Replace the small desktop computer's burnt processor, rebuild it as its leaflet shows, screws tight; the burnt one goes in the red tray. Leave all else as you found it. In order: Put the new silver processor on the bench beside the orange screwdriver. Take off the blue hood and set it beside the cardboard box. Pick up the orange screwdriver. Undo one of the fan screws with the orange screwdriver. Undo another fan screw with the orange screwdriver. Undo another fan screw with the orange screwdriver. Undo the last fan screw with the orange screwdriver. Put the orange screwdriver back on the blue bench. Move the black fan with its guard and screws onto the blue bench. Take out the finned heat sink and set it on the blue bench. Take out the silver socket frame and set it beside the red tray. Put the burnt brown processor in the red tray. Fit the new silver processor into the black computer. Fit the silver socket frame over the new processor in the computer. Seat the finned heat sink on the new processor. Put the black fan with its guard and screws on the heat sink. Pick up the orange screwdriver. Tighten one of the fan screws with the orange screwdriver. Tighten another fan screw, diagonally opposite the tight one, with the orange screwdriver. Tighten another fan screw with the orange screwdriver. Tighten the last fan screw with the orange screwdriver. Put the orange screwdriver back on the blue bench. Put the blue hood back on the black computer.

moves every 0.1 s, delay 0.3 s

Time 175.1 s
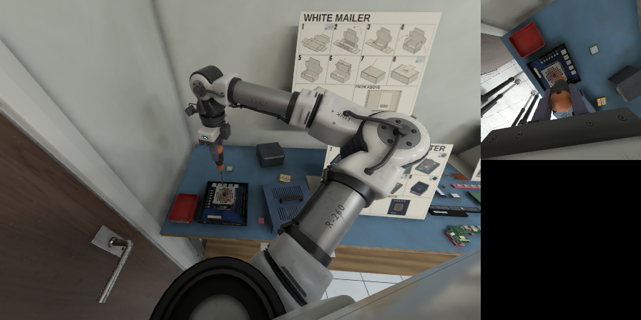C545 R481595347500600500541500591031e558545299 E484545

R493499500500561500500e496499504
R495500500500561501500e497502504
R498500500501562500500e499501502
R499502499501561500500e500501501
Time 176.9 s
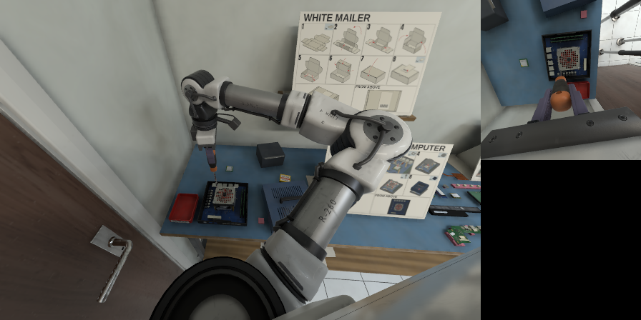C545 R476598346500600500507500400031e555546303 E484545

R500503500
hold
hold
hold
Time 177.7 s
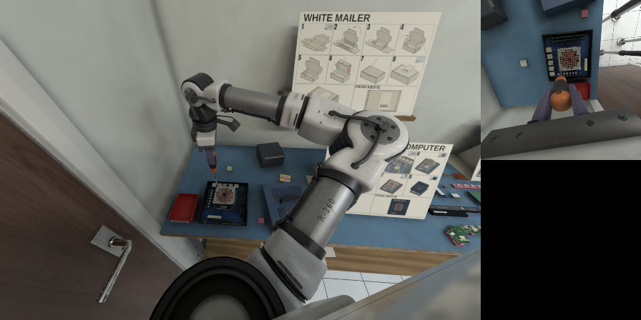C545 R476599346500600500510500400031e554546304 E484545

R499503502499441500500
R499502502499441500500e501510504
R499503501499442501500
R499503501500442501500e500501500
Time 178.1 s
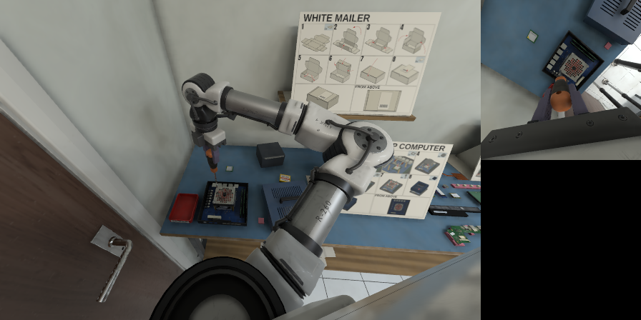C545 R476599347500600500579500438031e555553306 E484545

R499502500500441500500e499499500
R498501500500442500500e500502501
R498501500499442500500e500499500
R499501501499442500500
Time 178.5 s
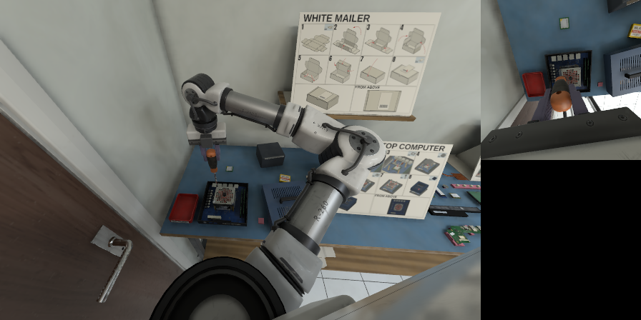C545 R476600347500600500598500517031e555556308 E484545

R499501500499442500500e501502500
R499501499499442500500e501501500
R499501499500442500500e501502500
R499501499500442500500e501499499
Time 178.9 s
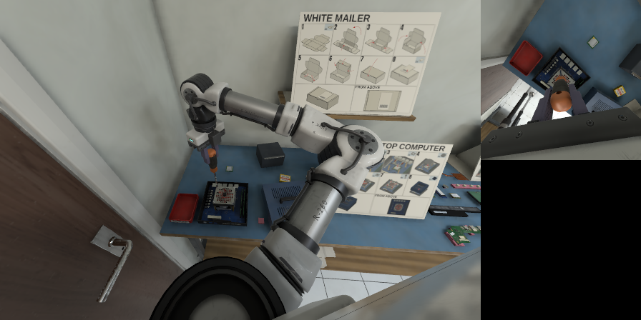C545 R475600347500600500553500585031e554556308 E484545

R499501499499442500500
R500501499499442500500e501497498
R500501499499441500500e501500499
R500501499499442500500e502499498
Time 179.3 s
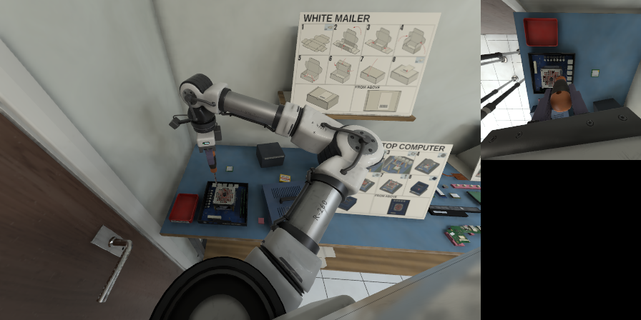C545 R475600347500600500472500596031e554557308 E484545

R500501499500442500500e501500499
R501501499499442500500e503503499
R501501499499442500500e503500498
R501501500499442500500
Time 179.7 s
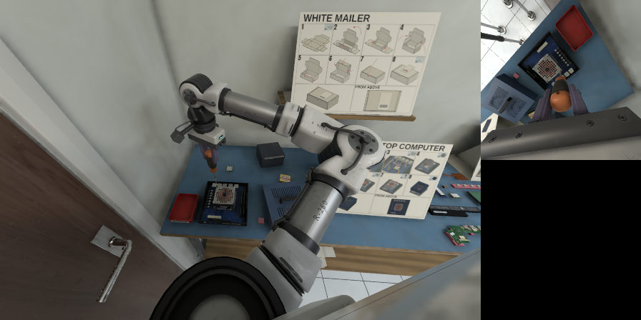C545 R475600346500600500410500544031e554556308 E484545

R501501500499442500500e502513503
R501501500499446500500
R501501500500465500500
R500501500500486500500
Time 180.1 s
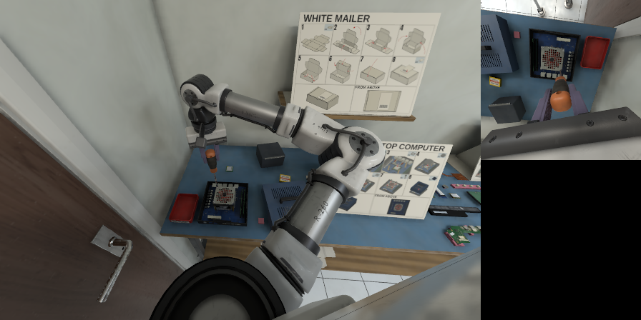C545 R476600346500600500407500462031e555557308 E484545

hold
hold
R500498500e501493497
R500495500500504501500e501482493
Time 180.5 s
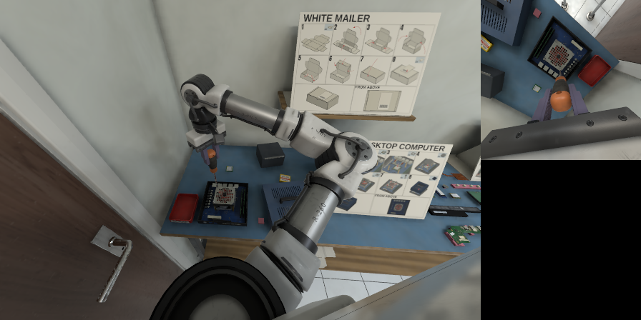C545 R476600346500600500431500428031e555561309 E484545

R500494500500524501500e501474490
R499496499500546500500e499472490
R499499500500558500500e498482494
R499500501501560500500
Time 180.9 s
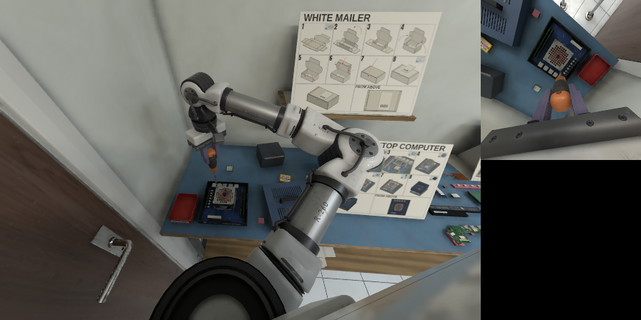C545 R476598346500600500427500431031e555558308 E484545

R499500501501560500500
R499499500500560500500e498488496
R499499500500560501500e500504502
R499500502501560501500e500502501
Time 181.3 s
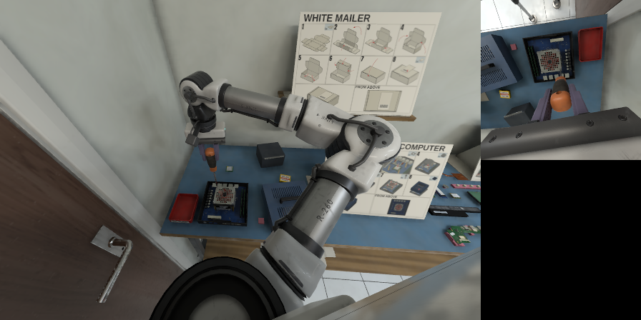C545 R475598346500600500400500506031e555549305 E484545

R499500502501560500500e499502502
R500499501500560500500e498497500
R500500501500559500500e500502501
R501500501501560500500e499497499
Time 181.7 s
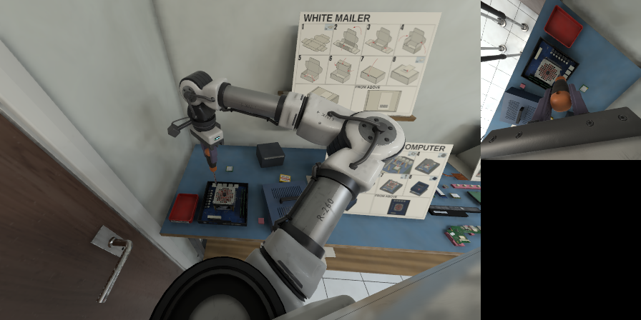C545 R475598346500600500440500580031e554547304 E484545

R501500501501560500500e500502501
R501499501500560500500e500496498
R501500501500560500500e500502501
R502500501501560500500e500497498
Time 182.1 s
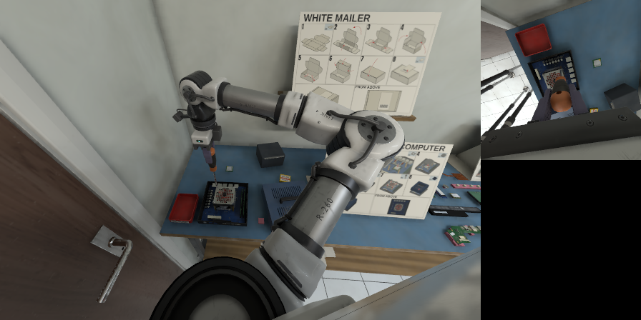C545 R475598347500600500522500597031e554547304 E484545

R501500500501560500500e501502500
R502499499501560500500e501501499
R501500499500560500500e501503501
R501500500500560500500e501499499
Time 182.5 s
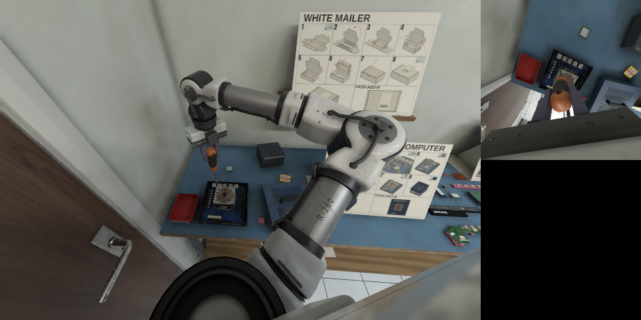C545 R476598347500600500589500546031e554547304 E484545

R501500499500560500500e502501499
R501500499501556500500
R501503499500536500500
R500506500500510500500
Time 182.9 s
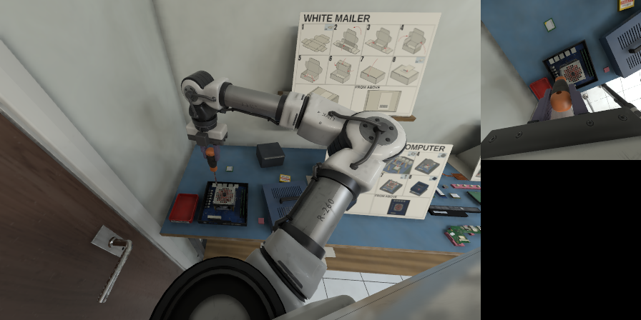C545 R476598347500600500593500462031e554547304 E484545

R500506501500478500500
R499503501500454500500e503522509
R499502501500443500500e501520509
R499501501499440500500
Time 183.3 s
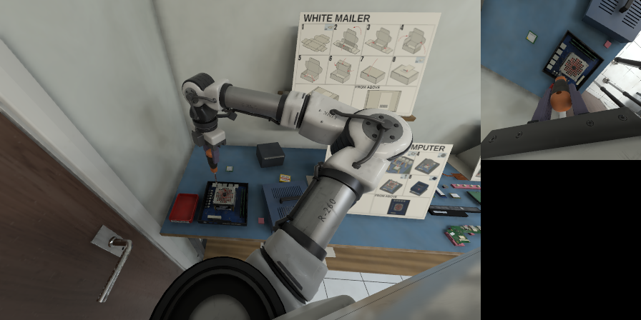C545 R476600347500600500572500431031e555545303 E484545

R499501501499439500500
R499501501499439500500
R499501500500439501500e500506502
R499501500500439501500e500501500
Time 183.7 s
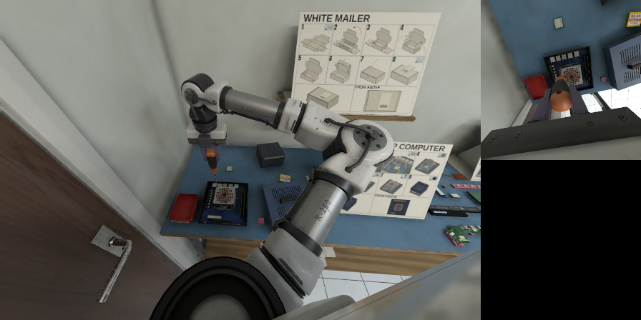C545 R476600347501600500600499505031e555552306 E484545

R498501499500440500500e500500500
R498501499499440500500e499500501
R498501499499440500500e500503501
R499501499499440500500e501499499
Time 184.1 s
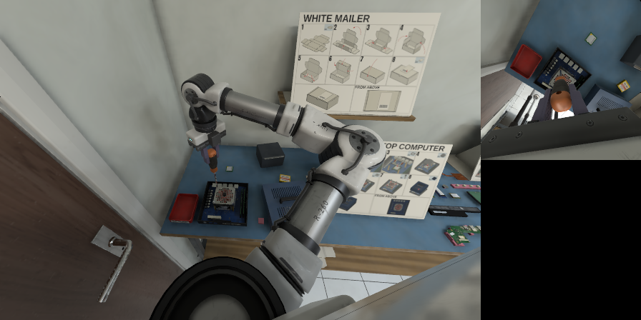C545 R475600347500600500561500580031e555556308 E484545

R499501499499440500500
R500501499499440500500e502498498
R500501498499440500500e501500499
R500501498499440500500e502499498
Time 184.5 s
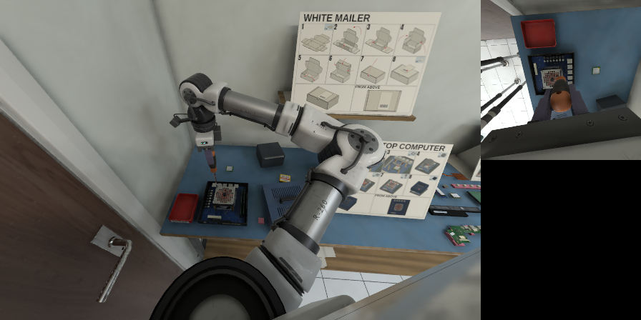C545 R475600347500600500479500598031e554556308 E484545

R500501499499439500500e502501499
R501501499499440500500e501503500
R501501499499440500500e502501499
R501501499499440500500
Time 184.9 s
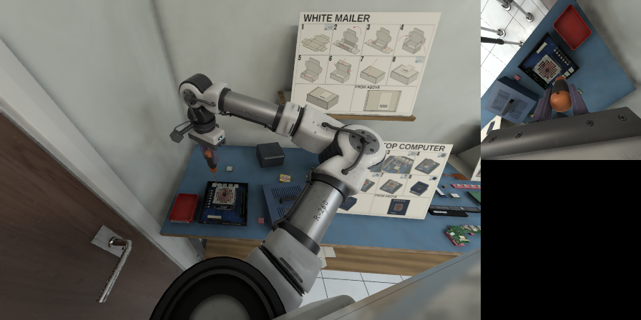C545 R475599346500600500412500547031e555556308 E484545

R501501500499440500500e501505501
R502501500499444500500e502500498
R501501500499464500500
R500502500500486500500
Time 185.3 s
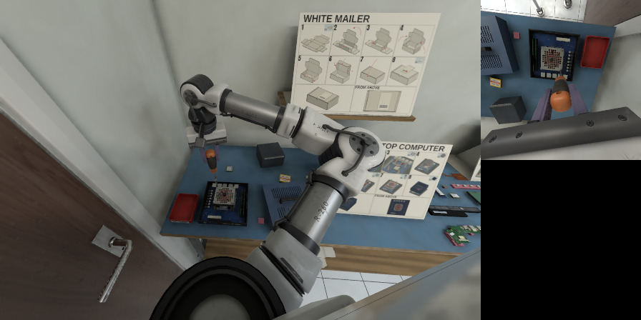C545 R476600346500600500407500463031e555557308 E484545

hold
hold
R500498500
R500495500499504500500
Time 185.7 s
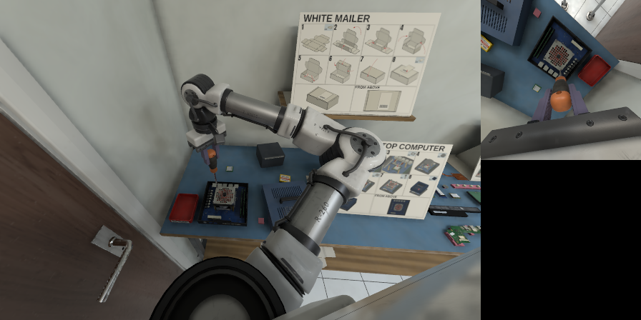C545 R476600346500600500431500428031e555557308 E484545

R500494500500524500500
R499497500500546500500e499480493
R499499500500558500500
R498499500501560500500
R498499500501560500500e498488496
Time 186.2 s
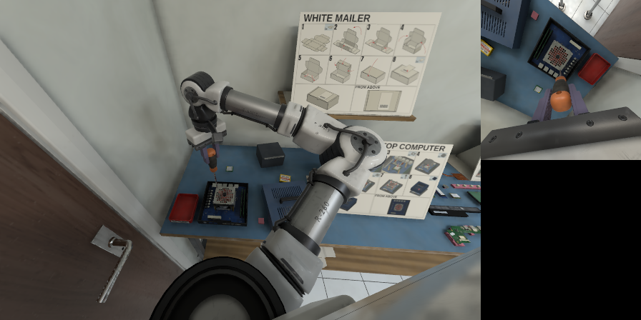C545 R476598346500600500422500437031e555556307 E484545

R499500501501560500500e499494498
R499500501500560501500e500502501
R499500501501560501500e499497499
R499500501501559500500e499500501
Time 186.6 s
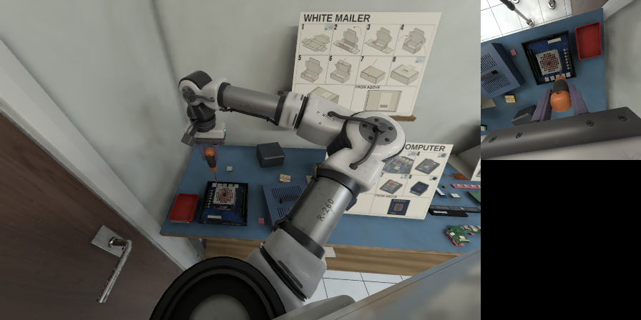C545 R475598346501600500401501517031e554547304 E484545

R500499501500560500500e499498500
R500499502500560501500e500504502
R501500502501560500500e500499499
R501500501501560500500e500502501
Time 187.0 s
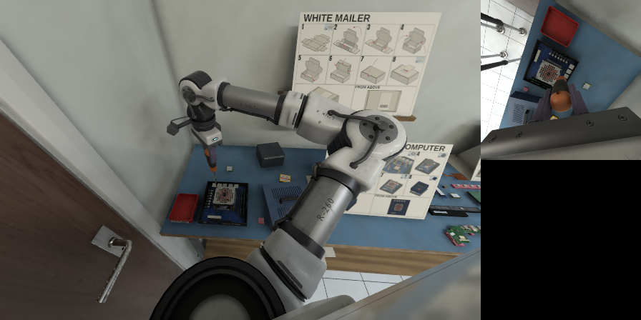C545 R475598346500600500449500586031e554547304 E484545

R501500501500560500500e500497499
R501500501500560500500e501502501
R502500500500560500500e500497498
R501499500501560500500e501501499
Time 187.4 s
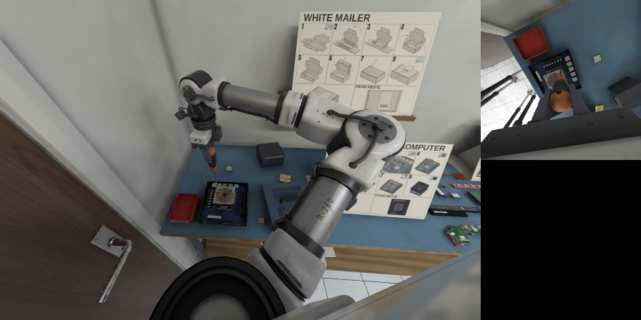C545 R475598347500600500533500594031e554547304 E484545

R502499500501560500500e500497498
R501500500500560500500e501502500
R501500499500560500500e500497498
R501500499500560500500e501502500
